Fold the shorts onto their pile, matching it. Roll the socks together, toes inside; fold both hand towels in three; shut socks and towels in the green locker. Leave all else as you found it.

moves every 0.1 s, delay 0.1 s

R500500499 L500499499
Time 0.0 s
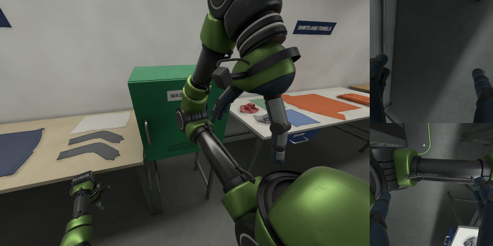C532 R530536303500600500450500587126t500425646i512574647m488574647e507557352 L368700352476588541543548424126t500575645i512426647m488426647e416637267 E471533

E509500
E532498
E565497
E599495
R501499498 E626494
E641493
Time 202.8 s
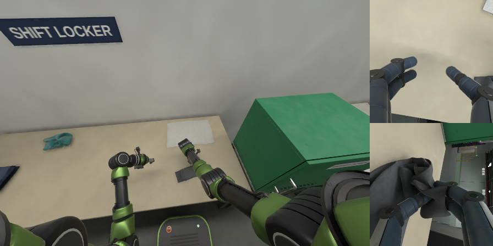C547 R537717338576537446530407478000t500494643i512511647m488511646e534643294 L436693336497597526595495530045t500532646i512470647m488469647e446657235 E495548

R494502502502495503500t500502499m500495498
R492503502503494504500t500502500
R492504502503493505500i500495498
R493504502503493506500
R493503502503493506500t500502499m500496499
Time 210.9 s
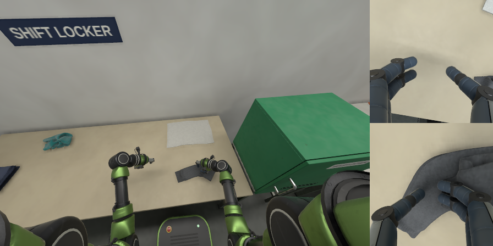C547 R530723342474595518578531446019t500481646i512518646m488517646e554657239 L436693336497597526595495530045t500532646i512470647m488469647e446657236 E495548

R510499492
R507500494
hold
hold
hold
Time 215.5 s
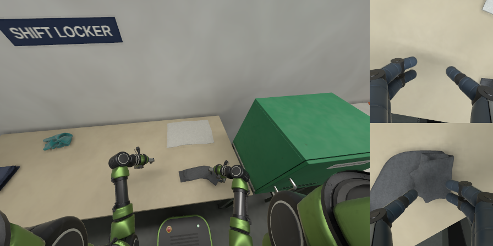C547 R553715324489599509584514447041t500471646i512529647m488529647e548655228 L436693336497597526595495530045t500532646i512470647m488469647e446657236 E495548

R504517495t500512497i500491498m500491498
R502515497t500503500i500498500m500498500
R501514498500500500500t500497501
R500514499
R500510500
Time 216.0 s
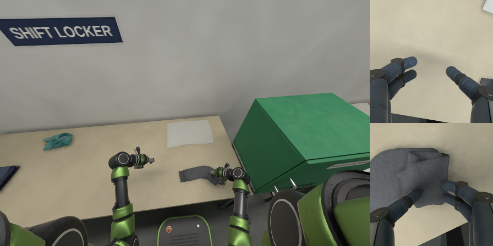C547 R554722323488599508584514447034t500474645i512525646m488525646e548655229 L436693336497597526595495530045t500532646i512470647m488469647e446657236 E495548

hold
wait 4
R500500499
R500501499
R500502499
R500502499
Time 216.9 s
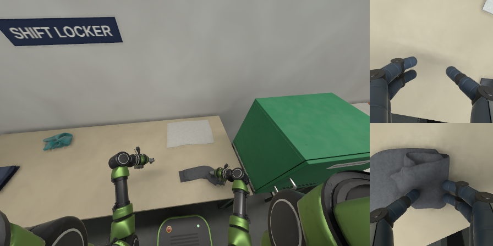C547 R554724323488599508584514447035t500473645i512525646m488526646e548655229 L436693336497597526595495530045t500532646i512470647m488469647e446657236 E495548

R500502499
R500503499
hold
hold
R500501499t500499500
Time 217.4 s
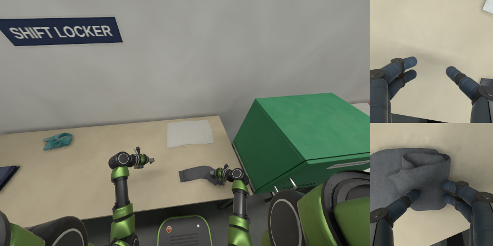C547 R554725323488599508584514447035t500473645i512525646m488525646e548655230 L436693336497597526595495530045t500532646i512470647m488469647e446657236 E495548

hold
R500502499i500501500
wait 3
Ri500502501m500501501
R499502500
hold
Rm500502501
R500502499t500499501
hold
hold
Rm500502500
Rt500501500i500500501m500499500
R499502499501500502500i500499500
R499502500502500504500t500503500i500497500m500498500
R498503500502500505500t500507498i500495499m500496499
R498503500503499506500t500513496i500491498m500491498
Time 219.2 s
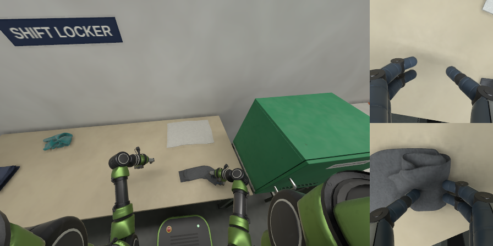C547 R554725324486599509583517447032t500475646i512524646m488524646e548655230 L436693337497597526595495530045t500532646i512470647m488469647e446657236 E495548

R498503500502499505500t500519493i500487496m500486496
R498502500502500504500t500517493i500487496m500487496
R498501500502500504500t500511496m500491498
R498500500502500503500t500504500i500495500m500495500
R498500500502500503500t500502501i500497500m500497500
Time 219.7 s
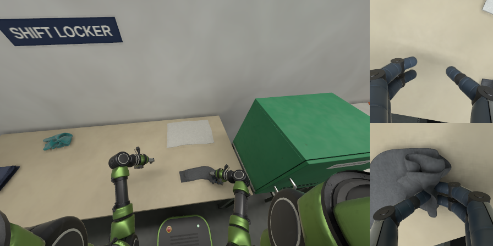C547 R553726324480597512582523448005t500491640i512513643m488512644e547655230 L436693336497597526595495530045t500532646i512470647m488469647e446657236 E495548

R499500500502500503500
R499501500502500503500
R499501500502500503500t500501500i500498500m500498500
R499501500502500502500t500500501i500499501m500500501
Rt500499501i500500501
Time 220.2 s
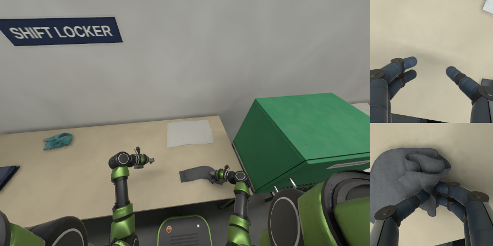C547 R552726325476596515581528449006t500489642i512513644m488512645e547655231 L436693337497597526595495530045t500532646i512470647m488469647e446657236 E495548

Rt500498501m500501501
Rt500500501m500499500
Rt500505499i500496499m500496499
Rt500511495i500491497m500492497
Rt500519490i500485494m500485494
Rt500521489i500484493m500484493
Ri500484493
Rm500485493
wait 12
R499497500497500496500
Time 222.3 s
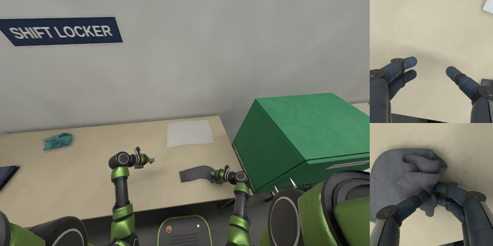C547 R552726325475596516581529449001t500491642i512510644m488510644e547655231 L436693337497597526595495530045t500532646i512470647m488469647e446657236 E495548

R498494500494500491500
R497492501491500487500
R496491501491500486500i500484493m500484493
R496491501491500485500
R497490502491500485500
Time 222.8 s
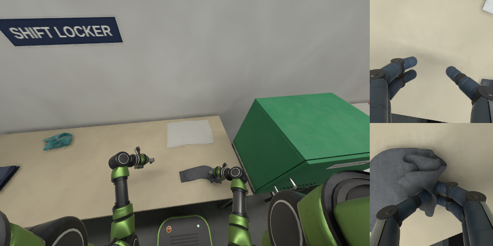C547 R551723325491599505584510447001t500492642i512510645m488510645e550655230 L436693336497597526595495530045t500532646i512470647m488469647e446657236 E495548

R497491502491500485500
R496492502491500486500
R495493502491500486500
R495493502491500485500i500483492
R495494503491500485500
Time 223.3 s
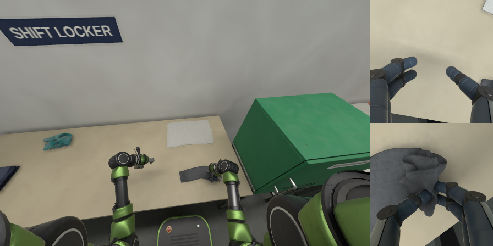C547 R550720326512599492584485447001t500492642i512511645m488510645e554656235 L436693336497597526595495530045t500532646i512470647m488469647e446657236 E495548

R495494502491500485500
R495495503491500486500t500519490
R495495502490500486500
R495495502490500485500m500483492
R495495502490500485500
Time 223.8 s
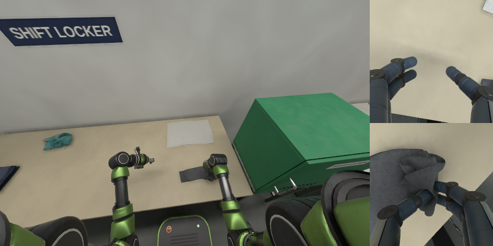C547 R548718327533592479578461451000t500493642i512511645m488510645e556657244 L436693336497597526595495530045t500532646i512470647m488469647e446657236 E495548

R495495502491500485500i500482492
R495495503491500486500
R494497503491500485500
R493499503490499485500
R492500504490499484500
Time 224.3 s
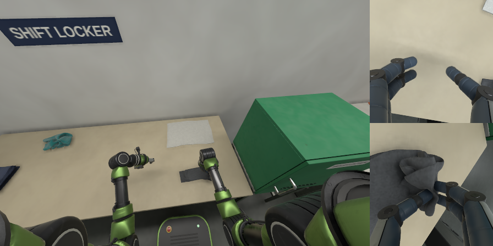C547 R547717328552579467567439458000t500494642i512511646m488510645e553657255 L436692336497597526595495530045t500532646i512470647m488469647e446657236 E495548

R491501504490499484500t500518490
R491501504490499484500
R491501504490499485500
R492501504491499485500m500482491
R492501503491499485500
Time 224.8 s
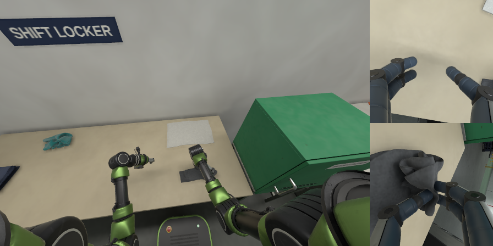C547 R544717329569559458551420470000t500494642i512511646m488510645e547655268 L436693336497597526595495530045t500532646i512470647m488469647e446657236 E495548

R492502503491499484500
R492501503491499485500
R494501502494499489500
Ri500481491
hold
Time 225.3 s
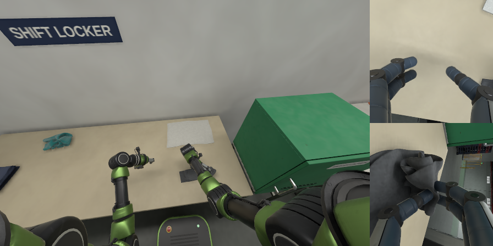C547 R541717330579541454535409479000t500494641i512511646m488510645e540651279 L436693336497597526595495530045t500532646i512470647m488469647e446657235 E495548

hold
hold
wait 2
R500499500
hold
hold
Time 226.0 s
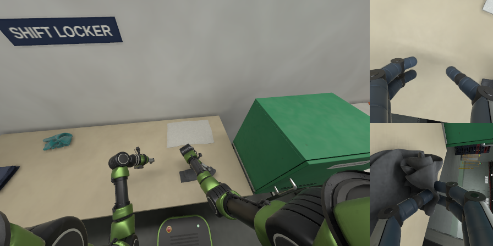C547 R541717330579541454535409479000t500494641i512511646m488510645e540651279 L436693336497597526595495530045t500532646i512470647m488469647e446657235 E495548

R498501500500498501500
R495504501500496502500
R493505502501494503500
R492505503501494503500
R493504502502494504500
R493503502502495505500
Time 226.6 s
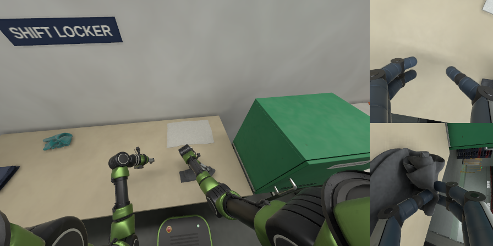C547 R539719332580543459539410481000t500494641i512511646m488510645e539651278 L436693336497597526595495530045t500532646i512470647m488469647e446657235 E495548

R493503501503495505500
R493502501503496505500
R494502501503496505500
R494501501502496506500t500516491i500483492m500484492
R495501501502497505500t500513493i500485493m500486493
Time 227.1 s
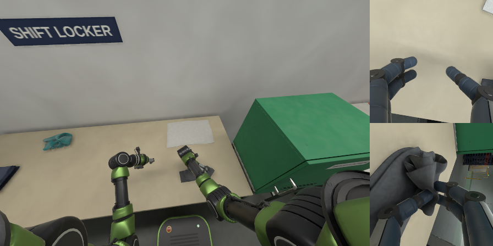C547 R536720333579551466547414480000t500494641i512511646m488510645e540652275 L436693336497597526595495530045t500532646i512470647m488469647e446657236 E495548

R496501501502499504500t500512494i500486494m500487494
R498501500502500504500t500507497i500490496m500490496
R499500500t500497501i500498499m500499499
R499499499501500504500t500490504i500504501m500505501
R499499500501500503500t500488503i500506500m500507501
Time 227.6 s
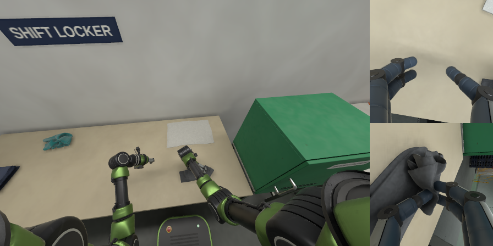C547 R534721333577556469552417479003t500491643i512512646m488511646e541653274 L436693336497597526595495530045t500532646i512470647m488469647e446657236 E495548

R499499500502500504500t500487502i500509500m500510501
R499499500502500503500t500494501i500505501m500505501
R499499500502500504500t500495500i500505500m500505500
R498498500502500504500t500496500i500505500m500504500
R496497500502499506500m500504500
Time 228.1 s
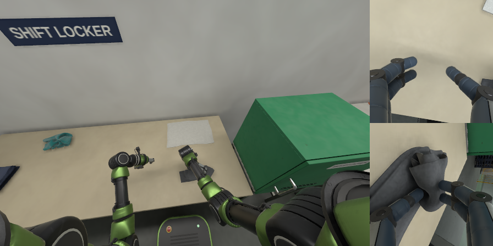C547 R533720334574561470556421477026t500478645i512520646m488521647e543653272 L436693336497597526595495530045t500532646i512470647m488469647e446657236 E495548

R494496500503499508500t500497500i500504500m500504500
R493495501504498510500t500497500i500503500m500503500
R492494502505498511500t500496500i500504500m500504500
R493493501504498511500
R493492502504498511500t500496500i500504500m500504500
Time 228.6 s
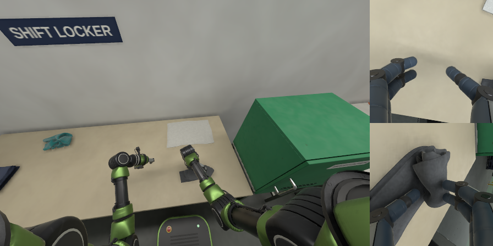C547 R530719334566571475566429475037t500472646i512526646m488526647e545655268 L436693336497597526595495530045t500532646i512470647m488469647e446657236 E495548

R495490500504498512500
R495489500505498513500t500497500i500504500m500504500
R497487499505497514500
R498486498505497514500t500497500i500503500m500503500
R500486498505497514500
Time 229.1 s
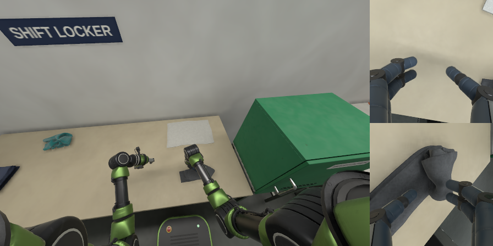C547 R528715335553583482579444474046t500468646i512531646m488531647e549656262 L436693336497597526595495530045t500532646i512470647m488469647e446657236 E495548

R501486497505497514500t500497500i500502500m500502500
R504487497507498513500m500502500
R506487496508498513500t500498500i500502500m500502500
R509487495509499512500m500502500
R510487495510499512500t500498500i500502500m500502500
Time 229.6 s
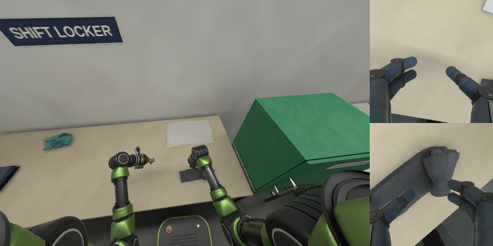C547 R528710334536593491589463472052t500465645i512534646m488534647e554657252 L436693336497597526595495530045t500532646i512470647m488469647e446657236 E495548

R510488495510499511500
R511488495510499511500i500502500m500502500
R511488495510499511500t500499500
R511488495510499511500t500498500i500502500m500502500
R511488495510499511500
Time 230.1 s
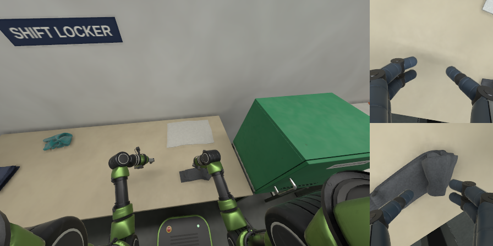C547 R532705333519598505594483470055t500463645i512536646m488536647e557657240 L436693336497597526595495530045t500532646i512470647m488469647e446657236 E495548

R511489495510499511500t500498500i500502500m500502500
R511489495510499511500
R510489496510499511500
R507492497507499508500
hold
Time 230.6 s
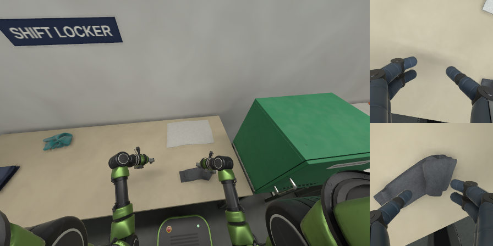C547 R536700332503598519595503470059t500461645i512537646m488538647e556655230 L436693336497597526595495530045t500532646i512470647m488469647e446657236 E495548

hold
hold
hold
R506509500498503504500t500502500i500498500m500498500
R513518501495506508500t500510498i500493499m500493499
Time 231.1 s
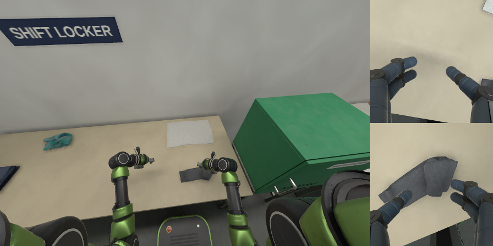C547 R536700332501598521595505471059t500461645i512537646m488538647e556655229 L436693336497597526595495530045t500532646i512470647m488469647e446657236 E495548

R518525503493509511500t500505500i500495500m500495500
R519527504492510512500t500505500i500496500m500495500
R518526504492510511500t500504501i500496501m500496501
R516525502493509511500i500496500m500495500
R512522501495506507500t500504500i500496500m500495500
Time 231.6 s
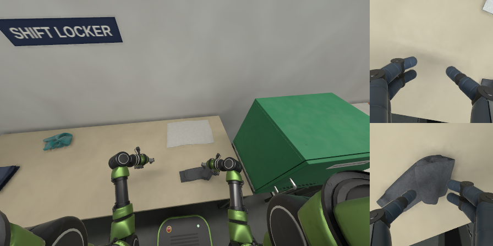C547 R543710333488599512589516458043t500470645i512531646m488530647e552656235 L436693336497597526595495530045t500532646i512470647m488469647e446657236 E495548

R508519500m500497500
R504516500499501501500t500509498i500493499m500493499
R502514499t500502500i500499500m500498500
R501513500t500499500i500499500m500501500
R500513499t500496501m500502500
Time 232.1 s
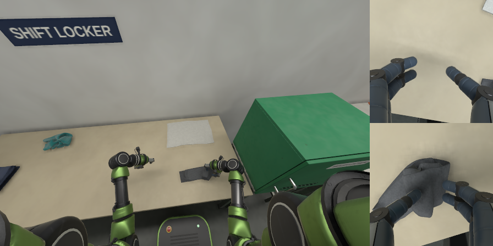C547 R545718334483598509587519454032t500476645i512525646m488524646e552656237 L436692336497597526595495530045t500532646i512470647m488469647e446657236 E495548

R500512500
R500512499
R500508499
hold
hold
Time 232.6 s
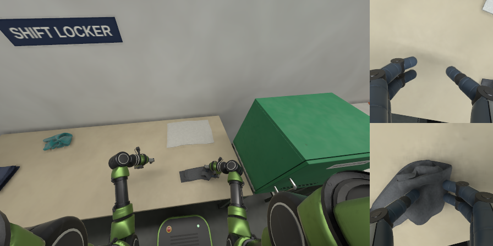C547 R545723334483598509587519454035t500473645i512526646m488526646e552656237 L436693336497597526595495530045t500532646i512470647m488469647e446657236 E495548

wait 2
R500501499
hold
R500502499
hold
R500501500
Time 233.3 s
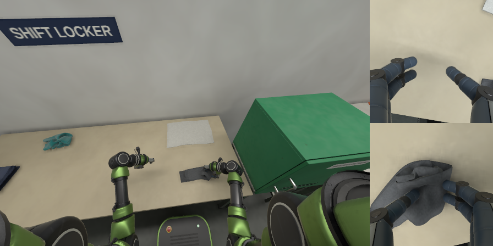C547 R545723334483598509587519454036t500473645i512526646m488526646e552656238 L436693336497597526595495530045t500532646i512470647m488469647e446657236 E495548

hold
R499501500
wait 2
R500501499
R500502499t500500501
hold
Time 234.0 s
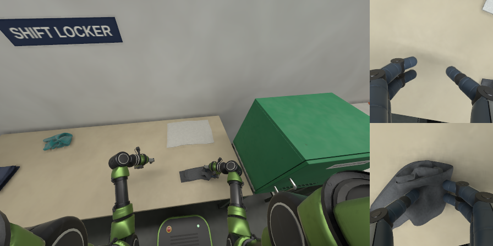C547 R545724334483598509587519454036t500473645i512526646m488526646e553656238 L436693336497597526595495530045t500532646i512470647m488469647e446657236 E495548

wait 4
R500502499t500499500
hold
hold
R500501499t500499500
hold
Ri500501501
hold
R500501499501500501500t500499500i500501501m500501500
R501501499502501503500t500498500i500501500
R502502498503501505500i500502500m500502500
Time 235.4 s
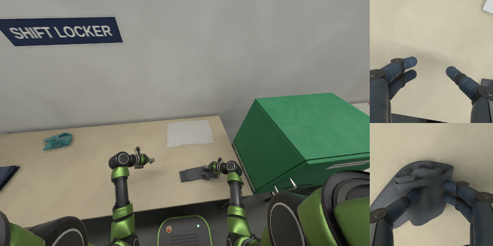C547 R545724334482598510587520454036t500473645i512526647m488526646e552656238 L436693336497597526595495530045t500532646i512470647m488469647e446657236 E495548

R502502498503501506500t500497500m500501500
R501502499503500507500t500502500i500498500m500498500
R500502499503500506500t500507499i500494499m500495499
R499502500503500505500t500515496i500489497m500489497
R498502500503500504500t500522492i500484495m500483495
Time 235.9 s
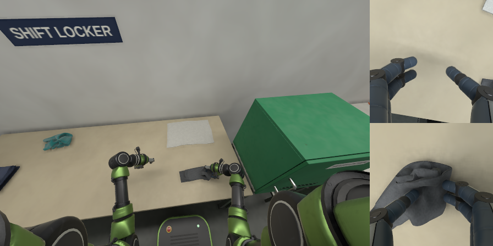C547 R545724334474596514584529455031t500475645i512523646m488524646e551656238 L436693337497597526595495530045t500532646i512470647m488469647e446657236 E495548

R498501500503500504500t500522491i500483495m500483495
R498500500502500504500t500512496i500489498m500489498
R498500500502500505500t500504500i500495500m500495500
R498500501503500505500t500500502i500498501m500498501
R498500501503500505500t500500502
